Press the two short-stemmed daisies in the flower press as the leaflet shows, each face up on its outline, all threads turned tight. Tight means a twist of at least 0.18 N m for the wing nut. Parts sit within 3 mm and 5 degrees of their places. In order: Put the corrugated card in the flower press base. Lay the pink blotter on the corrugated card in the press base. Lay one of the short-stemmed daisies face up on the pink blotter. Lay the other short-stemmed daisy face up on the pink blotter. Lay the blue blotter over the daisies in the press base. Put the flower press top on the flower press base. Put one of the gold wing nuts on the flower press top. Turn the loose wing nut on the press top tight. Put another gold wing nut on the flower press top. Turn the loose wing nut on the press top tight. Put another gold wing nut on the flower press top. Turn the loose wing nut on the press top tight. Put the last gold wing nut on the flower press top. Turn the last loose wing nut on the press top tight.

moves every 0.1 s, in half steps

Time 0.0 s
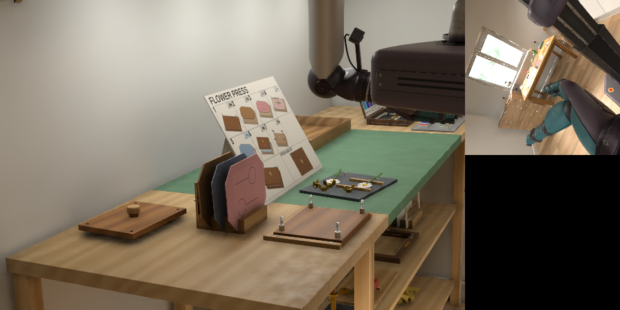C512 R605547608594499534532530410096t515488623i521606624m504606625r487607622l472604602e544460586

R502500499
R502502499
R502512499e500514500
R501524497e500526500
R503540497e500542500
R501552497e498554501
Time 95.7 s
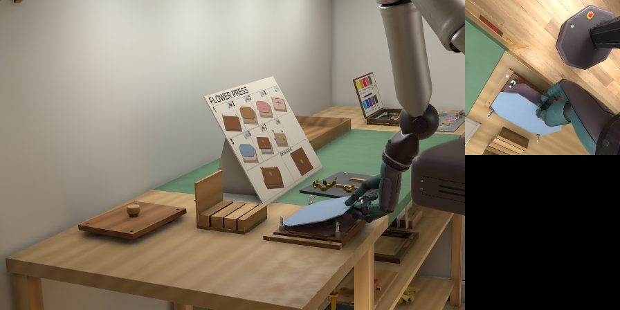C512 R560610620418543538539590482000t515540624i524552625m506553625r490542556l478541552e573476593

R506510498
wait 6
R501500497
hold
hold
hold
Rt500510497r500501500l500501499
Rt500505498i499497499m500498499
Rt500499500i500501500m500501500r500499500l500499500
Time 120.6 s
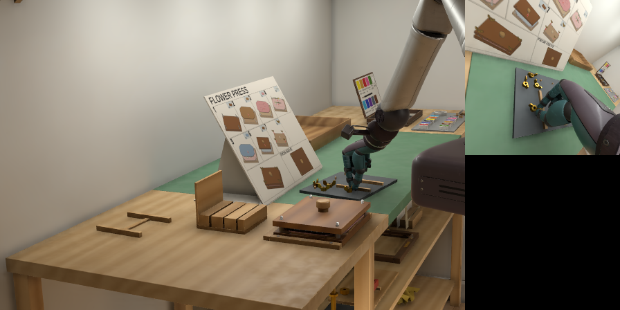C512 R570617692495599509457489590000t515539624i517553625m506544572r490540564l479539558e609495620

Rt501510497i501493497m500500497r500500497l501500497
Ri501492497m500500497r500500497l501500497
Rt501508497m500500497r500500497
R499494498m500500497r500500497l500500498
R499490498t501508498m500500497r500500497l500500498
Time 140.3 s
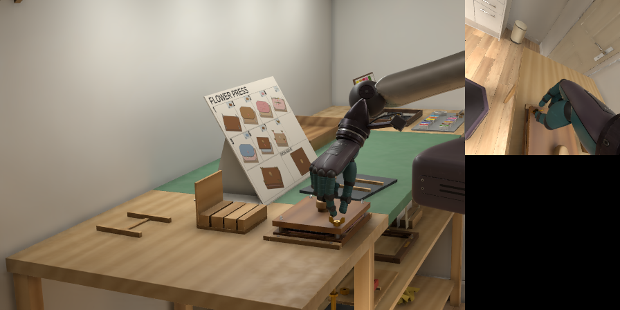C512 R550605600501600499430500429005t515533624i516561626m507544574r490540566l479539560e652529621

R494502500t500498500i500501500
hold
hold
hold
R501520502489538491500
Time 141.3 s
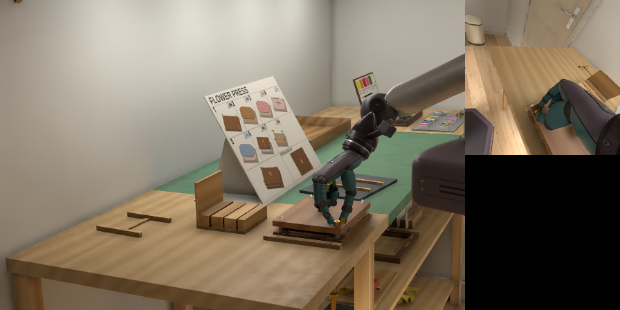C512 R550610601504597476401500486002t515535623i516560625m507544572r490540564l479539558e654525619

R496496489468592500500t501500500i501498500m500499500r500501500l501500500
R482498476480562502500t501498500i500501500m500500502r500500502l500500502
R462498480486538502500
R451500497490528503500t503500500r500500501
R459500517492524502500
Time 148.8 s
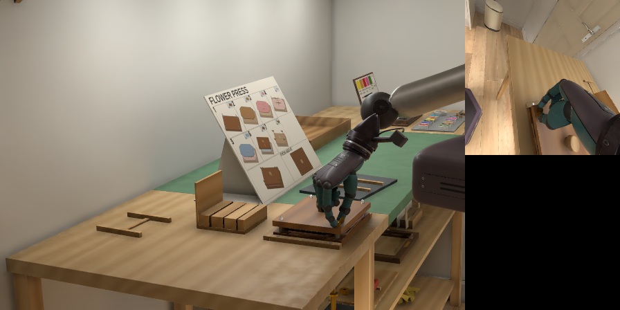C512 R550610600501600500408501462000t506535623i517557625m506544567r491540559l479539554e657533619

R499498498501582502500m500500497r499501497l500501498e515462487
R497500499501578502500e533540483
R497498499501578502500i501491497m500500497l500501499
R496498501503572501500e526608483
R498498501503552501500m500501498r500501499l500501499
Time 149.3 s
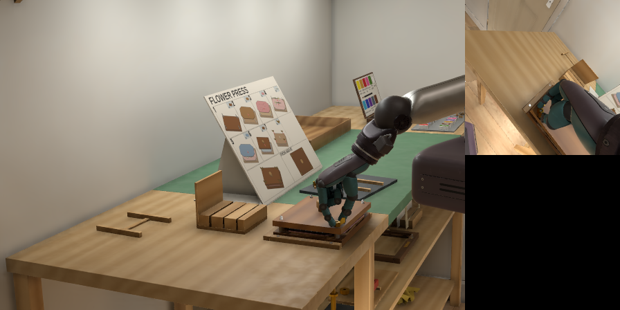C512 R549610600501600499401501513000t502537622i518555625m506544564r490541557l479541552e661537616

R498498501
hold
Rt514511498r500502499
hold
hold
R502498499502484499500
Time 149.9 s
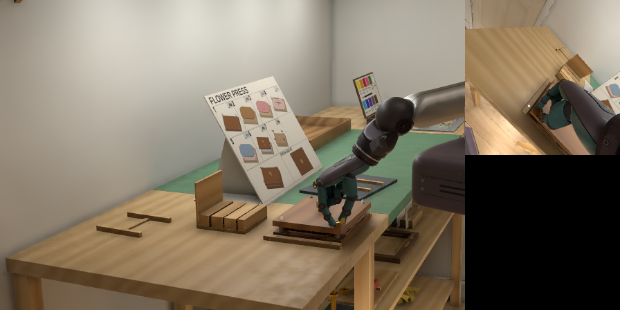C512 R549610600500600500402500520000t502536622i518555625m506545563r490543556l478541551e662543615

R502500499500460500500
R503500501500438500500
R503500503500426500500t510509499i500493498e473420515
R501498504500422500500t502503500i500497499e480482510
R501500504500420500500t496500499i501499499e490542509
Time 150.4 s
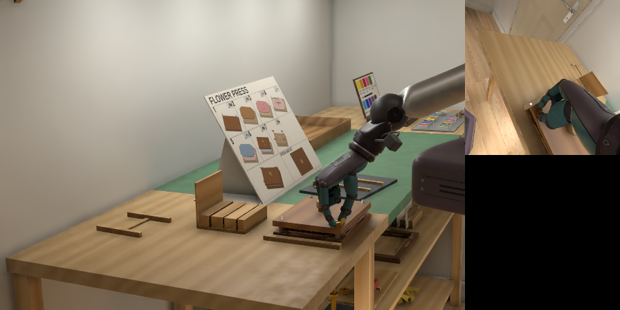C512 R550610600501600500402501480000t507536623i517558626m506545563r490543556l478541551e658529617

R501500502499426503500t496497499i501501499
R502498499499450503500t497495499i500503499
R502496499i500502500
R501488497t499497500
R501478497
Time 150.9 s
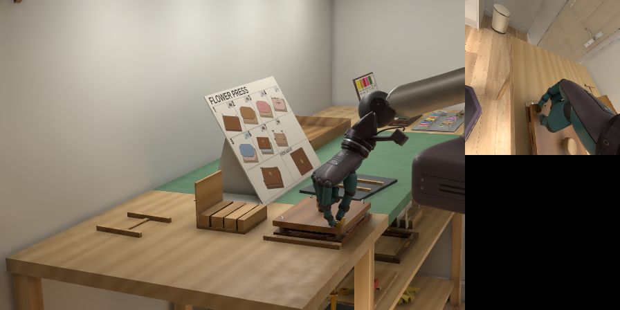C512 R550610601500600500414500449006t503532622i518561625m506545563r490543556l478541551e657536618

R501466497t505499501i499501500m500499504r500499504l500500502
R501456502500502500500t512502502i497500500m500499511r500497510l501498508
R499454515500510500500t511506500i498496499m500499509r500498508l501498507
R496462539500524500500t507501501i499500500m500500507r500499506l500499506e510476493
R492476574501546502500m500500502l500500502e513474489
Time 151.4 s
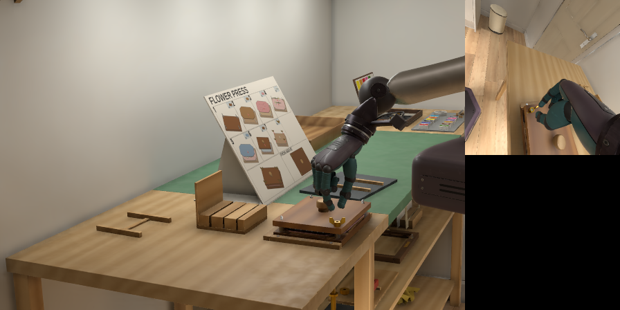C512 R549602603500600500411500454002t514535624i516559625m506543573r490540565l479539559e658531618

R491488604503562503500m500500502e515468489
R490494621504572505500e508458491
R492496628504576505500e496446495
R495498631504578505500e489446499
R498496633504578505500e480442502
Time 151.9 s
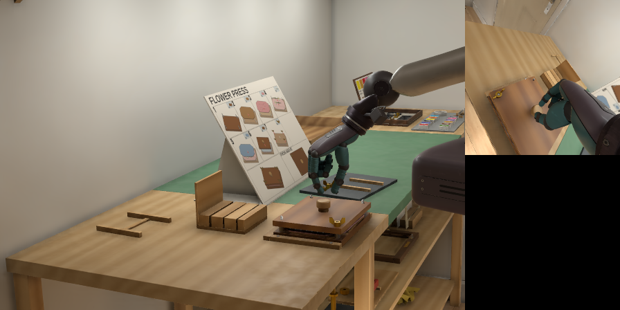C512 R547601627498600502400498501005t515532624i516561625m506543575r490540566l479539559e659523616

R502496633504578505500e474446504
R506498632504578505500e473466508
R509500629504578505500e475490512
R514502630506578505500e476514516
R518508629505580503500e475532520
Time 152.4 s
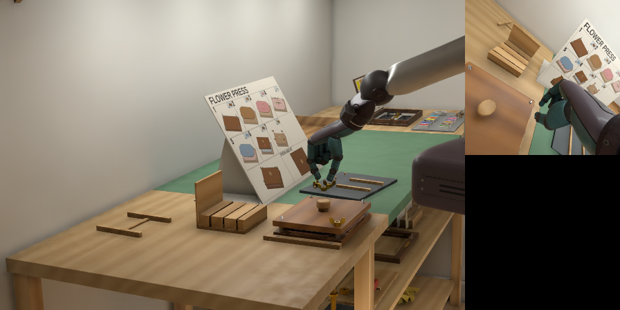C512 R549601655497600505416495553005t515532624i516561625m506543575r490540566l479539559e654518618

R520514628505580503500e472546524
R523518625506580505500
R526524622506580505500
R529524619506578505500
R530526614505578503500
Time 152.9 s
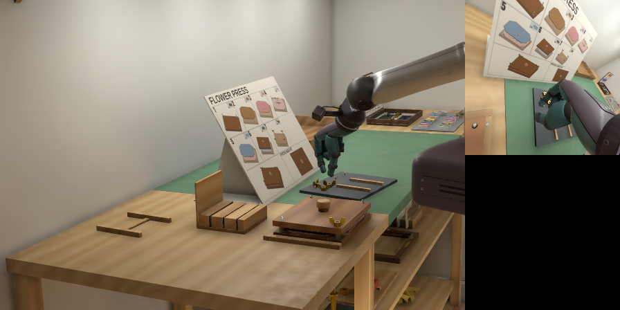C512 R553604681498600508457492590005t515532624i516561625m506543575r490540566l479539559e647527623

R530528608503576503500e437546526
R528528596503570503500e434546525
R524526576503558501500e445538518
R519520555504542501500
R512514532502528499500
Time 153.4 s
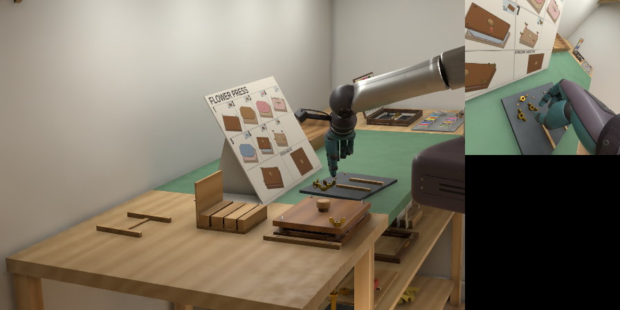C512 R559610701500600510502490599005t515532624i516561625m506543575r490540566l479539559e635534627

R507506517502516499500
R504502507
hold
hold
hold
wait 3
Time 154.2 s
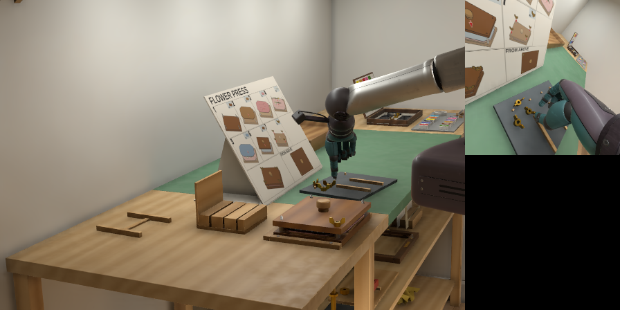C512 R560611703501599510509489599005t515532624i516561625m506543575r490540566l479539559e633535628

R499498496
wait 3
R501512496
R500524494
R500534494
R499530496
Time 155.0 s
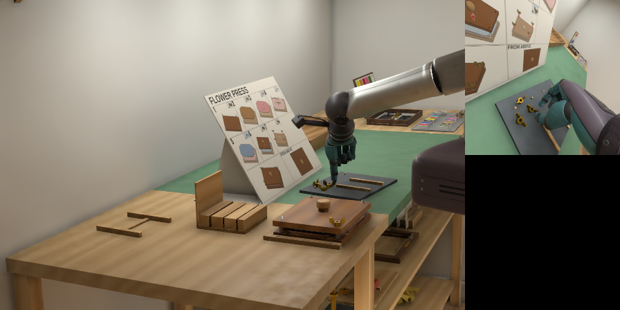C512 R560614703501599510509489599005t515532624i516561625m506543575r490540566l479539559e632537628

R501520497
R501510497
hold
Rt500505500i500496500
hold
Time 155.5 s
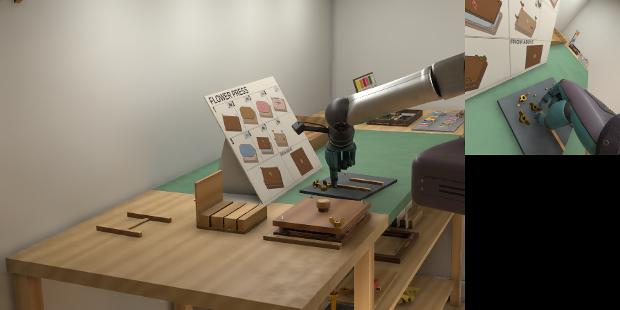C512 R560617703501599510509489599004t515533624i516561625m506543575r490540566l479539559e632538628

Rt500505500i500496500
Rt500505500i500496500
Rt500505500i501496500
Rt500505500i501496500
Rt500502499i500499499
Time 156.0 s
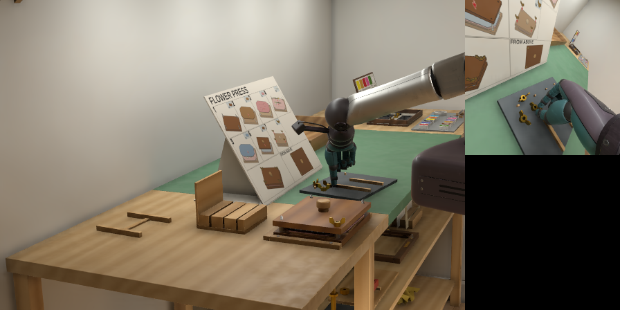C512 R560617703501599510509489599000t515540625i516555626m506543575r490540566l479539559e632538628

Rt500506498i500495498m500500498r500500499l500500499
Rt501509497i501491497m500500497r500500497l500500497
Rm500500497l501500497
Rt501508497m500500497r500500497
Rm500500497r500500497l501501498
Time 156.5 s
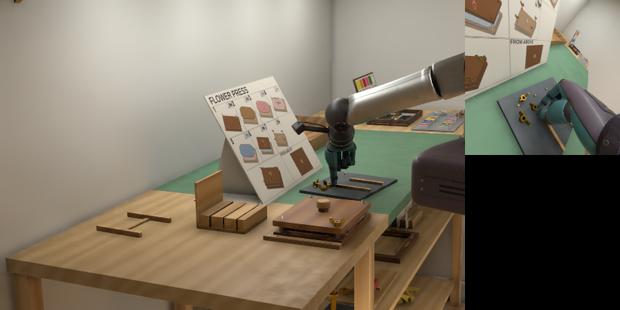C512 R560617703501599510509489599000t515541624i516555625m506544571r490540563l479539557e632538628

Rm500500497l500500498
R499494498m500500497r500500497l500500498
R499490498m500500497r500500497l500500498
R498474492500494500500e515492500
R491450484500482500500m500500497r500501498l500501498e526478496
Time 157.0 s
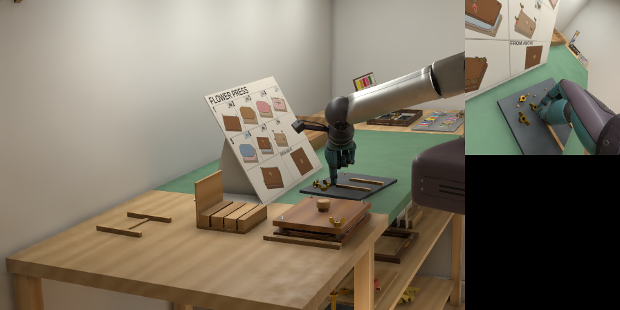C512 R559616703501599510508490599000t515541624i516554625m506544567r491540559l479540553e632538628

R481440466500466500500
R469446447500446500500
R464462432500432500500m500501498r499501499l500501499
R461470422500424500500e555472481
R461472416500422500500
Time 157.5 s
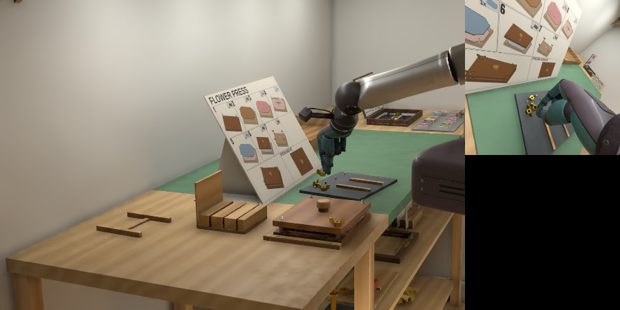C512 R553606693498599510472490595000t515541624i516554625m506545563r490541557l478542552e641530625

R461474411501422502500r500501499
R463474409501422502500e534466483
R466476406499422503500e532462482
R468474405498422501500e525472486
R474474403498422501500e529486485
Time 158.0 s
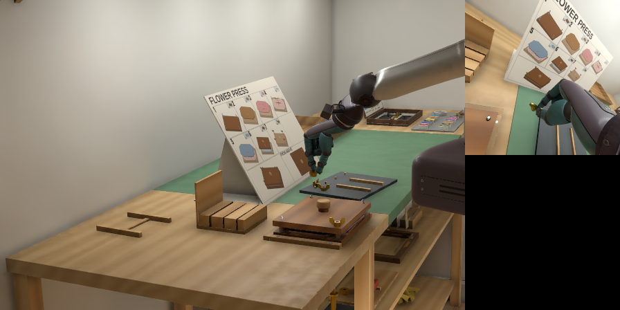C512 R546602674493599507426490566000t515541624i516554625m506545563r490542556l478542551e649524622

R476474403500422500500e528518489
R480478404498424501500e529546491
R482486418499438503500e522558495
R489502445499458503500
R495516470
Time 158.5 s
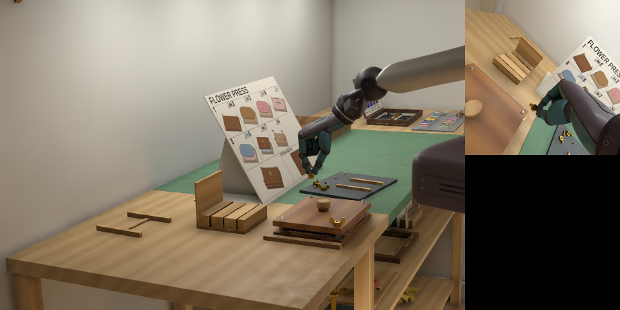C512 R542598657490599503404490525000t515541624i516554625m506545563r490542556l478542551e654530620

R498522488
R501518496
R501510497
R501506497
hold
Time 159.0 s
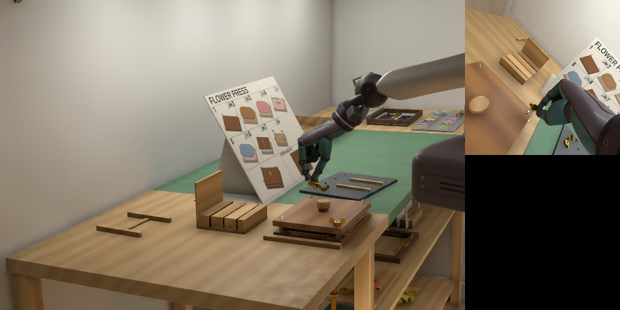C512 R541602656490599503403489521000t515541624i516554625m506545563r490542556l478542551e654533620

hold
hold
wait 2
R501512504486500502500
R503526510474500504500
R504534511468500504500
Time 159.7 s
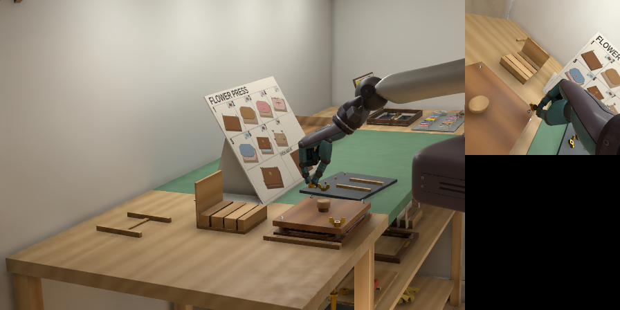C512 R542604656489599494403490523000t515541624i516554625m506545563r490542556l478542551e654536620

R502530508472498505500
R501520502482500504500
R501512497
R501506496
R500502494
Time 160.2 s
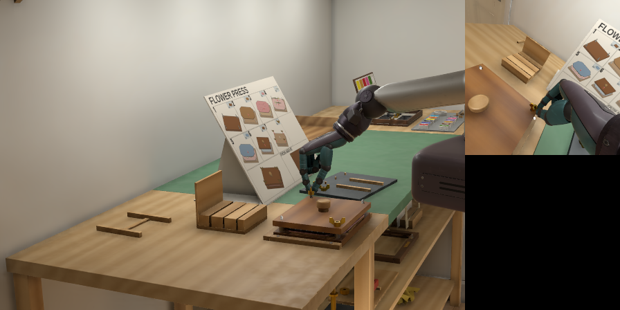C512 R542608657487598484403491523000t515541624i516554625m506545563r490542556l478542551e652544620

R499502492
R499500492502500499500
R499498492514500498500
R499496490526500496500e506464500
R499496490530500495500e506458500
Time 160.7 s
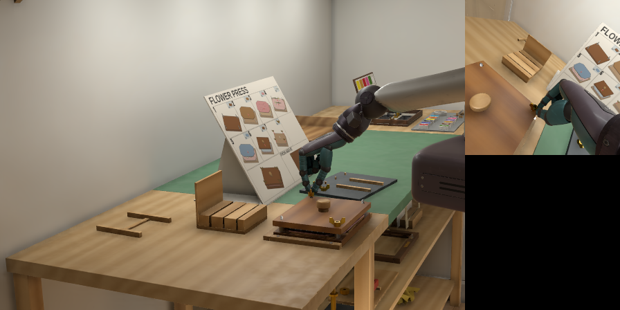C512 R542608656488599492403490523000t515541624i516554625m506545563r490542556l478542551e653541620

R499498490528500495500t502508497r500501499e501458502
R500498494518498498500
R500498494510498499500
hold
hold
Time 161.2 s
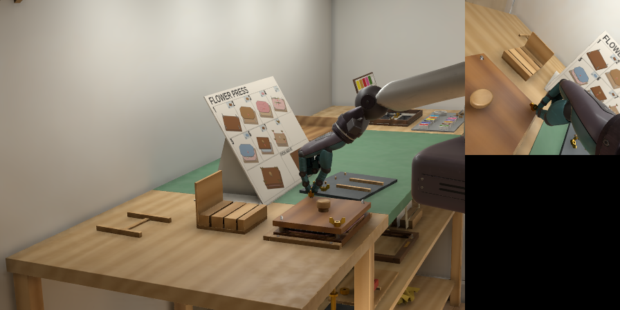C512 R542608656490599502403490521000t515541624i516554625m506545563r490543556l478542551e653536620

hold
Rt502506499i501494498
Rt500502499i500498499
Rt500499500i500501500
Rt500497500i499503500
Rt500495500i499505500
Rt500492500i499507500m500498503r500498504l500499501
Ri499505500m500498505r500499504l501498505
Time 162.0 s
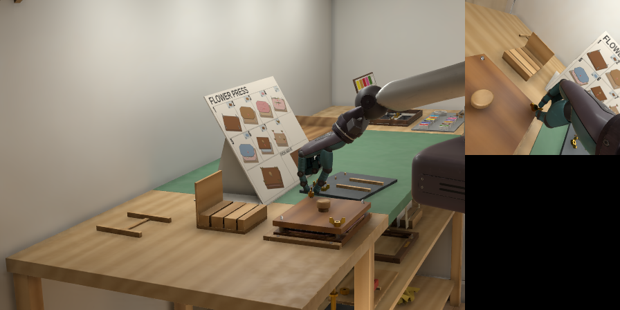C512 R542608655490599502403490521002t515535624i516560626m507544564r490542557l478541551e653536620

R500500500m500499508r500498507l500499504
Rl500499503
Rm500501504r500500503l500500502
Rm500500502r500500502
Rm500500502r500500502l500500502
Rm500500502
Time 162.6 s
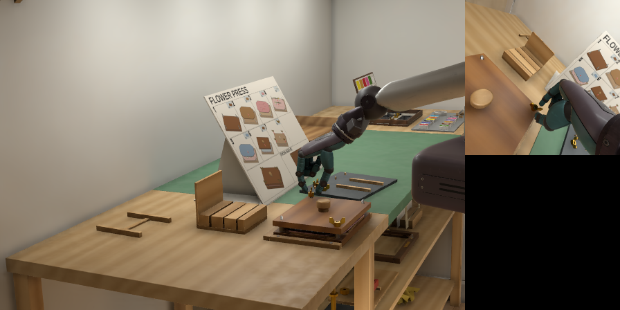C512 R542609655490599502403490521006t515531624i515563626m507543573r490541565l478540557e653536620

Rr500500502l500500502
hold
R498498492493500498500t501503499i501496499l501499501
R492496482480500496500t501507498i501492498m500500498r500500498l501500499
R482496470474500491500i501494498
R473496467477500488500t500501500i500499500m499500500r500500499l501500500
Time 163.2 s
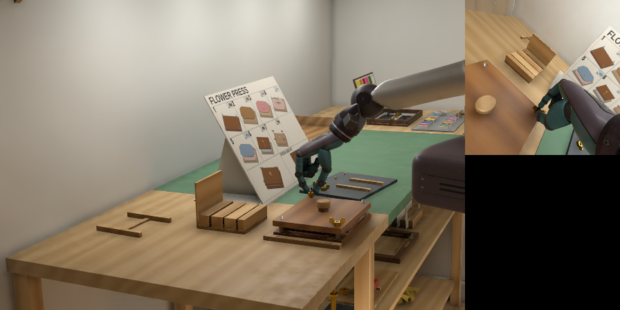C512 R540608653493599492403495522000t514536623i516556624m507543572r490541565l479540558e651536621

R462498474488498487500t500497501i499505501r500500501l500500501
R453500492t501496502i499506502m500500502
R456500508t502498501l500500501
R471500520
R491494511504482501500t501506499i500501500e490526503
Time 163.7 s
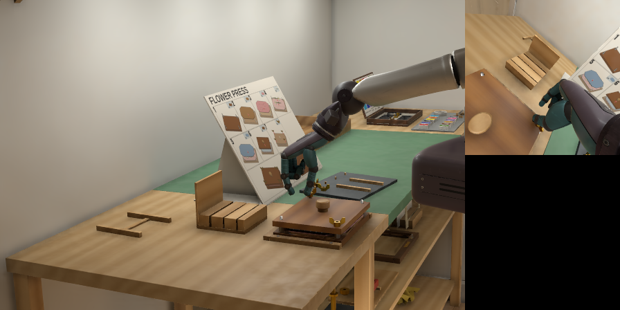C512 R533608652498599488402501521011t518526626i515562626m507543574r490541566l479539559e642534625

R510480484509448501500t499507499e503540497
R530470468513416502500t496507498e509546495
R550466467515396501500t496505498e505540496
R553478489516388503500t498501500e484540503
R540488521514386506500t500498501e453538511
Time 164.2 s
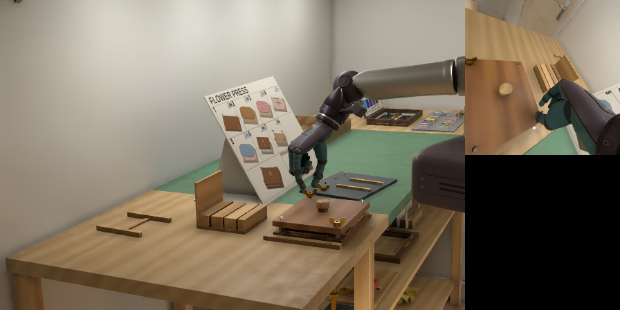C512 R540604649502600498408501461004t515533624i516562626m507543574r490541566l479539559e642542625

R517504533511386509500
R498516526510386512500
R490524507507430508500t500501500i500499500
R494530495500508500500e497518499
R501526496491580492500i500499500e560512483
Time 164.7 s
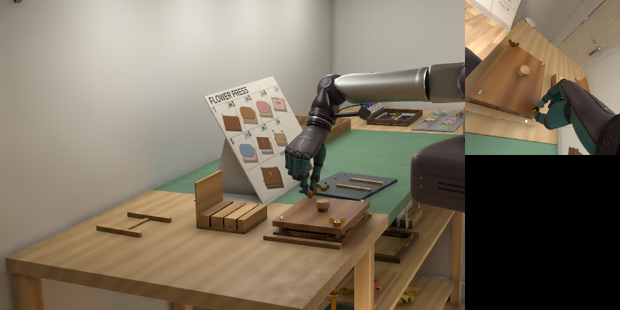C512 R540608653497600503434500425005t515533625i516561626m507543574r490541566l479539559e629547628

R504512501486622488500i500499500e587494477
R504496505482638491500e593470475
R503492503482642495500e585432477
R498494492484624501500t501498499i500500499
R486494477489588504500t501499500
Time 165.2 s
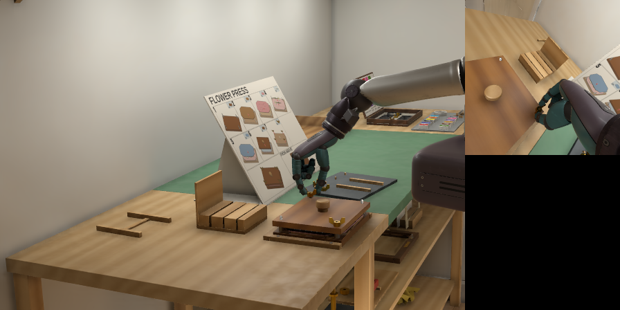C512 R540609653500600491400501507006t514531624i516562625m507543574r490541566l479539559e646539624

R469496476493554504500t501499500i499500499e489420504
R452498488495534504500
R452498509496526501500
R465498524496524501500t504504499
R488492514501498502500t502507499i500501501e491516505
